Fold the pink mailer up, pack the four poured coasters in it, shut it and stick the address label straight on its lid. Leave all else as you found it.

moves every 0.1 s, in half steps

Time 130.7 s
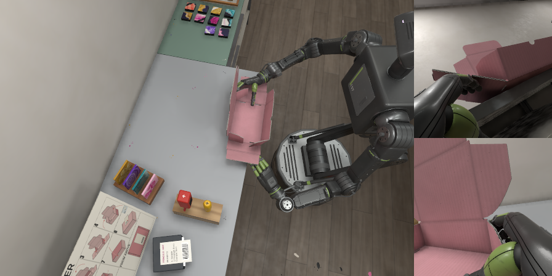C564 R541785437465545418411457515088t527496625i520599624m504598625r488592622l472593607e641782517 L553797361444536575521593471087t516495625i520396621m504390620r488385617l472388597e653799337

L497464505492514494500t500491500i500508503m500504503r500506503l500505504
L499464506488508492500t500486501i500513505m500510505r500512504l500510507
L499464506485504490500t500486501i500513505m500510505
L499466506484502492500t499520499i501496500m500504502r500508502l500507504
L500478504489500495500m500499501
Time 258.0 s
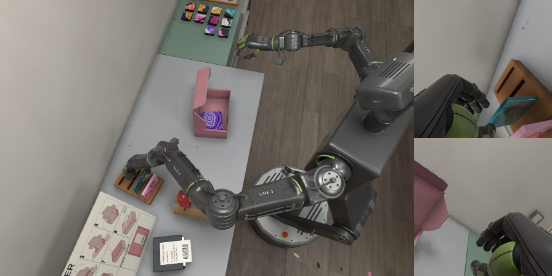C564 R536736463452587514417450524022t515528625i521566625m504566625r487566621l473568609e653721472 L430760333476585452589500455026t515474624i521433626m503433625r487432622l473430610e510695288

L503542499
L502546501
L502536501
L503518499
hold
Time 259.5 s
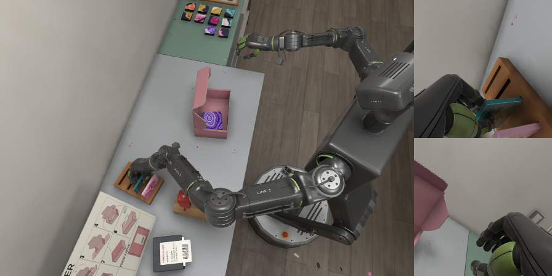C564 R536736463452587514417450524022t515528625i521566625m504566625r487566621l473568609e653721472 L430770333476585452589500455005t515465625i522445627m504445626r487445622l473445610e509700290

Lt501488496i499507497m500502498r500507500
Lt502477491i499511495m500504497r500505500
Lt503470487i498514494m500507497r501504498
Li498514494r501506497
Lt503471487i499515493m501507497l500501500
hold
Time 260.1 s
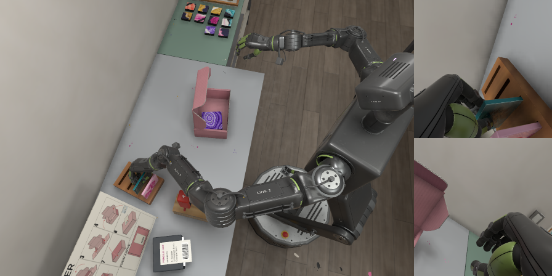C564 R536736463452587514417450524022t515528625i521566625m504566625r487566621l473568609e653721472 L430770333476585452589500455003t515464624i520446626m504446625r487447623l473449609e509700290

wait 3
L503496499
hold
hold
L503482499e501486503
L503466499
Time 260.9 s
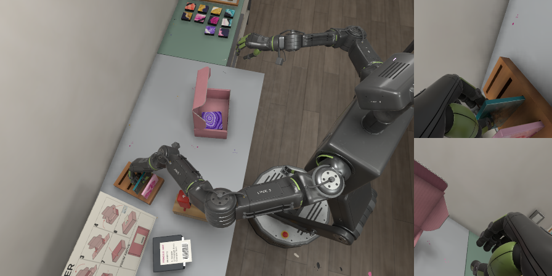C564 R536736463452587514417450524022t515528625i521566625m504566625r487566621l473568609e653721472 L430768333476585452589500455003t516464624i524447625m505447625r487448622l473450609e509698290

L504448502
L507436504r502507497
L523418525497508496500
L542404550492518494500
L559402561489522495500i495516492r501505497
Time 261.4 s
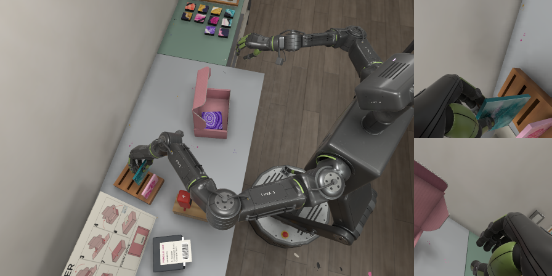C564 R536735463452587514417450524022t515528625i521566625m504566625r487566621l473568609e653721472 L435751338475584452586497449002t517464624i524446626m505447625r488449622l473450609e511691287

L569408562489522495500e506454510
L580416559488524494500e506456510
L591424555488524494500t501474488i503519493r500501500e507456513
L599438553488524494500
L609450551488524494500
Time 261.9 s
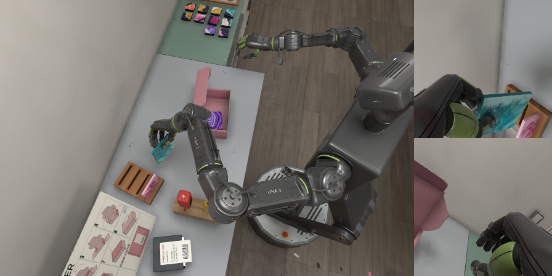C564 R536736463452587514417450524022t515528625i521566625m504566625r487566621l473568609e653721472 L456729354467580450572487432002t520463624i526446626m504447625r488449622l473450609e513680289

L614462549488524492500t496473488i493518492r501504498
L617472548487526491500e504468527
L621484548486526493500e504466536
L624496548488524494500e504470545
L621508548488524492500e503476555
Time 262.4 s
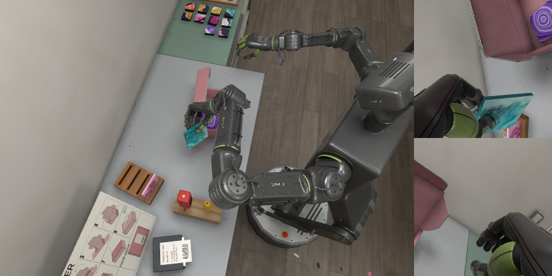C564 R536736463452587514417450524022t515528625i521566625m504566625r487566621l473568609e653721472 L488723367459576449553474419002t519464624i525447626m504447625r488449622l473450609e514672296

L618516551487526491500e502478566
L612528557486528493500e502484584
L604540564484530492500t496472487r500505497e503494596
L583552576485530490500e505508604
L555558586485532490500e509520606
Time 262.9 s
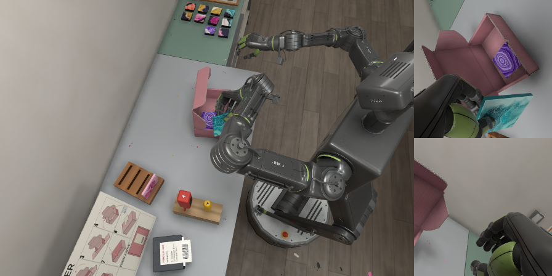C564 R537736463452587514417450524022t515528625i521566625m504566625r487566621l473568609e653721472 L517734387450571451525458413002t519464624i525447626m504447625r487449621l473450609e515669319

L515560593484530492500
L476556596486528493500
L444548593488526492500t495472488i494518491
L430538581491520495500
L451520547496512498500
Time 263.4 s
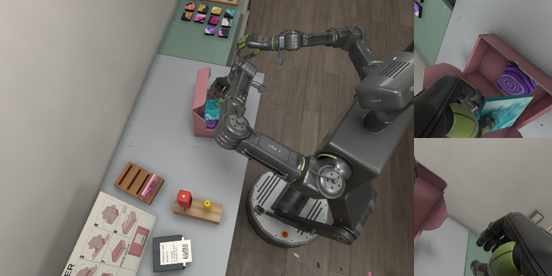C564 R536736463452587514417450524022t515528625i521566625m504566625r487566621l473568609e653721472 L508746410444569454503446416002t518464624i525447626m504448625r487449621l473450609e517680341

L480504512
hold
hold
hold
hold
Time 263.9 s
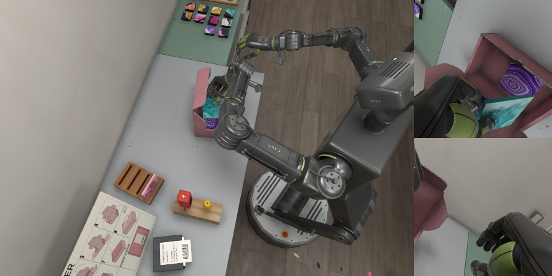C564 R537736463452587514417450524022t515528625i521566625m504566625r487566621l473568609e653721472 L506747412443569455501446416002t517465625i525448625m504448625r487449621l473450609e517681342

L497500496
L496500495
hold
hold
hold
L500502496
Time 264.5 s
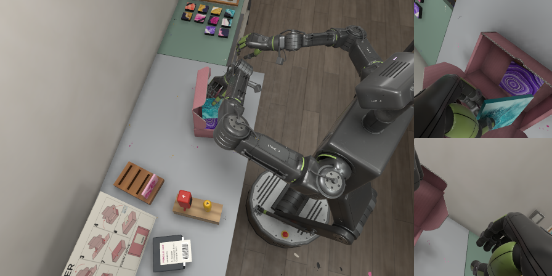C564 R537736463452587514417450524022t515528625i521566625m504566625r487566621l473568609e653721472 L505747412443569455501446416002t517465625i525448625m504448625r487449621l473450609e517682342

L497530496492504498500e504514518
L494558499484508496500e507530530
L495570502481510497500e509542536
L493570501481510497500t495471487i495518492m500505498r502506497e510546534
L496558498486506497500e509540527
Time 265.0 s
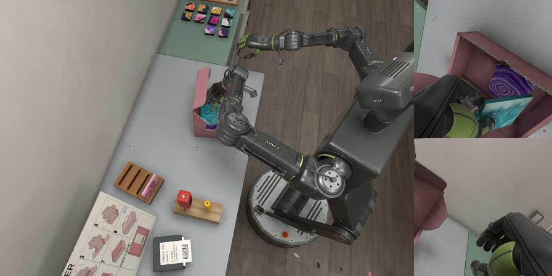C564 R537736464452587514417450524022t515528625i521566625m504566625r487566621l473568609e653721472 L503762412442564450494435424002t517465625i523447625m504448625r487449621l473450609e519689348

L499542497494504499500e505528516
L501530498498502499500t498471487i499515493r500503499
L500524500t498477491i500512495m500504498r500502499
L502524505t499492498i501504499m500501500r500501500
L503524513t500502500i501500500m500499500r500499500l500499500
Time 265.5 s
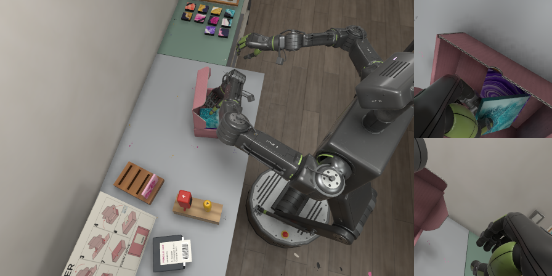C564 R537736463452587514417450524022t515528625i521566625m504566625r487566621l473568609e653721472 L503772413442563448493433426003t514464624i519446626m504447625r488448621l473450609e520695352

L503528513t500504500i500497500m500497500r500498499l500496500
L502530510t501500499i500500499m500500499r501502499l500499500
L503526513504500500500t501500500i500498500m500499500r501500499l500498500
L504520518509500500500t501506500i500489500m500491500r500493500l500489500
L504512527514500498500t501508499i501487500m500488500r500487499l500482500
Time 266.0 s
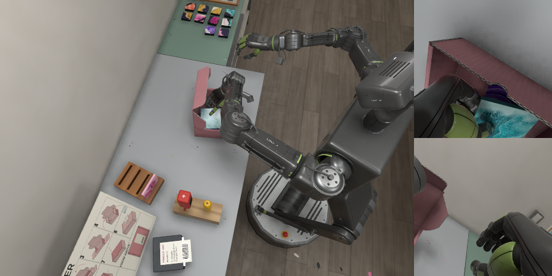C564 R537736463452587514417450524022t515528625i521566625m504566625r487566621l473568609e653721472 L504779418442564450493435425014t514471625i519443626m504443625r488442622l473446609e522701356

L503500533519500498500t502507499r500488498l500485500
L503472524521500499500t501501500m500495500r500492500l500493500
L505446503518498500500t500498500r499498500l500497500e485462477
L515430463513490502500r499501501
L527430424506482505500
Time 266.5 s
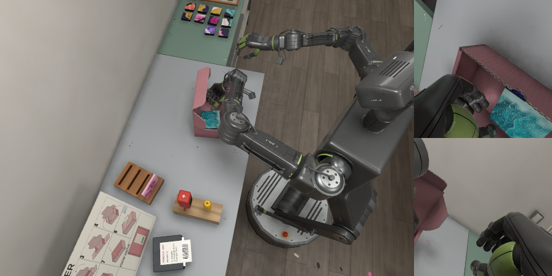C564 R537736463452587514417450524022t515528625i521566625m504566625r487566621l473568609e653721472 L505773422443571459494446416028t515475624i520432625m504433625r488431621l473431610e519695351

L533442400504482506500t500499500
L535456388504482505500e473452426
L533464382505482503500e477458421
L527466381504482505500e481466418
L516468380504478505500e484472413
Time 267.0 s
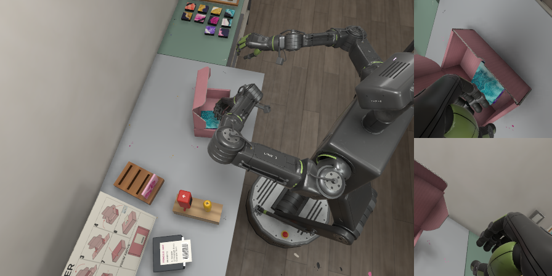C564 R537736463452587514417450524022t515528625i521566625m504566625r487566621l473568609e653721472 L515759391447571454512452413026t515474624i520432625m504433625r487432622l473430610e512682329

L503468380506476505500
L482470381510472507500
L460472385512470508500
L436476396512466508500
L416482410513464509500e512514389
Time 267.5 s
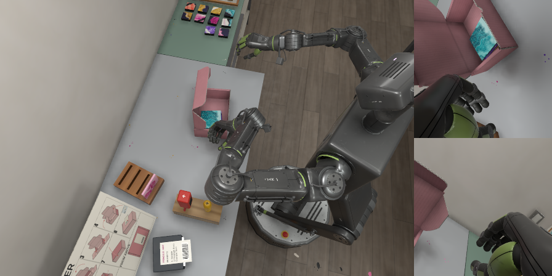C564 R537736463452587514417450524022t515528625i521566625m504566625r487566621l473568609e653721472 L510752363454573450534462414026t515474624i520432625m504433625r487432622l473430610e511681298

L401490425515466510500e516518403
L392496438515466510500e515526422
L388502447515466510500e512528446
L387508453515468510500e508524466
L386512455515468510500e504532475
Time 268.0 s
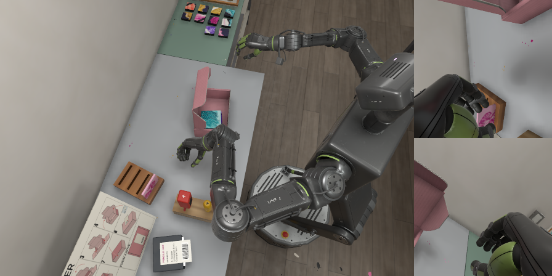C564 R536736463452587514417450524022t515528625i521566625m504566625r487566621l473568609e653721472 L478751344466578448566480427026t515474624i520432625m504433625r487432622l473430610e515687278

L386516455515468510500e500534487
L389520454515470510500
L389522453517470511500
L393526450517468511500
L401526452515472510500
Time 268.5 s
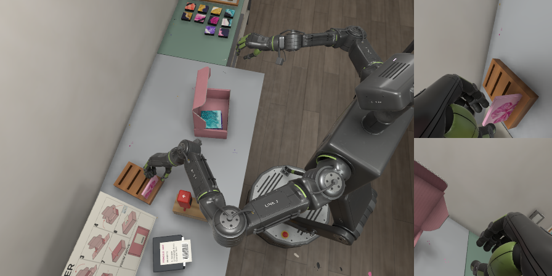C564 R536735463452587514417450524022t515528625i521566625m504566625r487566621l473568609e653721472 L448758331475583450586495449026t515474624i520432625m504433625r487432622l473430610e514694277

L441516470510482507500
L482504491
hold
hold
hold
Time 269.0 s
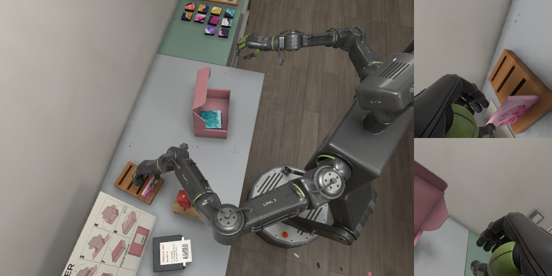C564 R536735463452587514417450524022t515528625i521566625m504566625r487566621l473568609e653721472 L440760327477585452590500456026t515474624i520432625m504433625r487432622l473430610e513696278

hold
L503498504
L506496505
hold
hold
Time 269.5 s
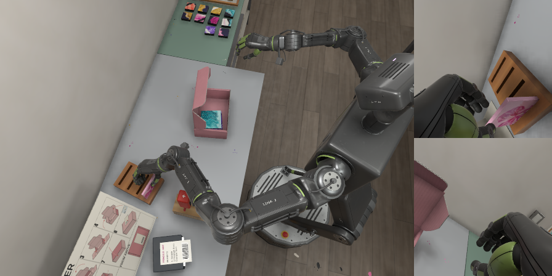C564 R536736463452587514417450524022t515528625i521566625m504566625r487566621l473568609e653721472 L440760328477585452590500456026t515474624i520432625m504433625r487432622l473430610e513696278

hold
L506518505e496498512
L509538509
L507542508500502500500
L504534502
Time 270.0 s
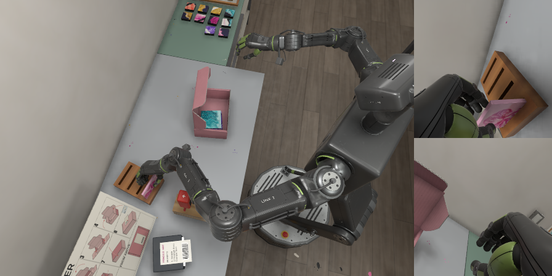C564 R536736463452587514417450524022t515528625i521566625m504566625r487566621l473568609e652721472 L441768329477585452589500455026t515474624i520432625m504433625r487432622l473430610e512697280

L503520499
hold
hold
Lt500496500i501505500m500505500r500506500l500505500
hold
Lt500496500i500505500m500505500r500506500l500505500
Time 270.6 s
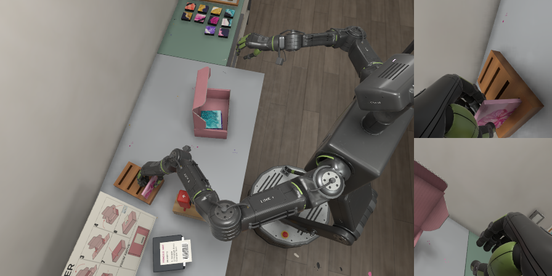C564 R536736463452587514417450524022t515528625i521566625m504566625r487566621l473568609e653721472 L441770329476585452589500455020t515471624i521436626m504436625r487436622l473433610e512698281

Lt500496500i500506500m500505500r500506500l500506500
Li500505500m500505500r500506500l500506500
Lt500496500i500506500m500505500r500506500l500506500
Lt500496500i500506500m500505500r500506500l500506499
Lt500496500i500506500m500505500r500506500l500506500
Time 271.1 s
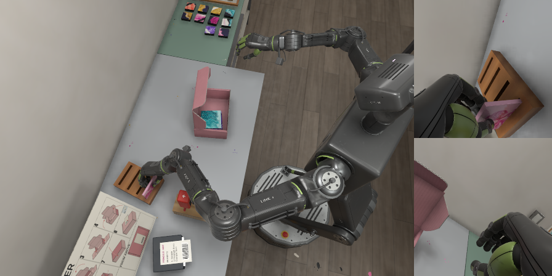C564 R536736463452587514417450524022t515528625i521566625m504566625r487566621l473568609e653721472 L441770329476585452589500455007t515466624i521444626m504444625r487445622l473442610e512698281

Lt500498500i500506500m500505500l500505500
Lt500495498i500504498m500501499r500502499l500505500
Lt501483494i499508496m500502498r501503499
Lt503473489i499512494m501505497r501504498
Lt503471488i498514494m501506497
